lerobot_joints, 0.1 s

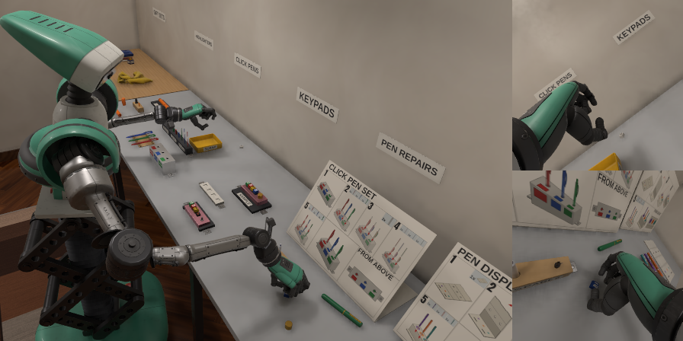R joints 43 63 -45 85 -142 57 -122, 581 -464 18, 1 1 -100, 84 -54 0, 17, tips 17 25 106, 17 70 108, 6 43 74, -10 40 66, -21 39 59. L joints -21 40 19 127 10 -18 34, 520 362 171, 75 0 -66, -66 1 -75, 16, tips 17 -25 106, 17 -68 108, 7 -44 74, -10 -40 66, -21 -39 59. Torso joints 246. Base. Camera 223 -1138 919, 27 79 -54, 95 -29 6
{"right_j1.pos": 42.8, "right_j2.pos": 63.3, "right_j3.pos": -45.5, "right_j4.pos": 84.7, "right_j5.pos": -141.8, "right_j6.pos": 57.3, "right_j7.pos": -121.9, "right_grip.pos": 18, "right_thumb_x.pos": 17.3, "right_thumb_y.pos": 24.6, "right_thumb_z.pos": 106.5, "right_index_x.pos": 17.0, "right_index_y.pos": 69.7, "right_index_z.pos": 107.8, "right_middle_x.pos": 5.8, "right_middle_y.pos": 43.4, "right_middle_z.pos": 74.2, "right_ring_x.pos": -9.8, "right_ring_y.pos": 40.3, "right_ring_z.pos": 65.8, "right_little_x.pos": -21.0, "right_little_y.pos": 39.4, "right_little_z.pos": 59.3, "left_j1.pos": -20.8, "left_j2.pos": 39.9, "left_j3.pos": 19.3, "left_j4.pos": 126.7, "left_j5.pos": 9.8, "left_j6.pos": -18.2, "left_j7.pos": 33.8, "left_grip.pos": 16, "left_thumb_x.pos": 16.7, "left_thumb_y.pos": -25.3, "left_thumb_z.pos": 106.3, "left_index_x.pos": 17.3, "left_index_y.pos": -68.3, "left_index_z.pos": 107.5, "left_middle_x.pos": 6.7, "left_middle_y.pos": -43.9, "left_middle_z.pos": 73.6, "left_ring_x.pos": -9.7, "left_ring_y.pos": -40.0, "left_ring_z.pos": 65.9, "left_little_x.pos": -21.1, "left_little_y.pos": -39.4, "left_little_z.pos": 59.2, "t1.pos": 245.8, "forward.pos": 0.0, "left.pos": 0.0, "turn_left.pos": 0.0}

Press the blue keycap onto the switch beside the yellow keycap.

{"right_j1.pos": 41.3, "right_j2.pos": 64.9, "right_j3.pos": -45.4, "right_j4.pos": 86.6, "right_j5.pos": -142.4, "right_j6.pos": 56.9, "right_j7.pos": -120.0, "right_grip.pos": 18, "right_thumb_x.pos": 16.9, "right_thumb_y.pos": 24.5, "right_thumb_z.pos": 106.1, "right_index_x.pos": 16.9, "right_index_y.pos": 69.6, "right_index_z.pos": 107.4, "right_middle_x.pos": 5.7, "right_middle_y.pos": 43.4, "right_middle_z.pos": 74.1, "right_ring_x.pos": -9.9, "right_ring_y.pos": 41.0, "right_ring_z.pos": 66.1, "right_little_x.pos": -21.5, "right_little_y.pos": 39.4, "right_little_z.pos": 59.4, "left_j1.pos": -20.8, "left_j2.pos": 39.9, "left_j3.pos": 19.3, "left_j4.pos": 126.6, "left_j5.pos": 9.8, "left_j6.pos": -18.2, "left_j7.pos": 33.8, "left_grip.pos": 16, "left_thumb_x.pos": 16.7, "left_thumb_y.pos": -25.1, "left_thumb_z.pos": 106.3, "left_index_x.pos": 17.3, "left_index_y.pos": -68.4, "left_index_z.pos": 107.6, "left_middle_x.pos": 6.7, "left_middle_y.pos": -43.9, "left_middle_z.pos": 73.7, "left_ring_x.pos": -9.8, "left_ring_y.pos": -39.9, "left_ring_z.pos": 65.9, "left_little_x.pos": -21.7, "left_little_y.pos": -39.4, "left_little_z.pos": 58.5, "t1.pos": 245.8, "forward.pos": -0.1, "left.pos": 0.1, "turn_left.pos": 0.0}
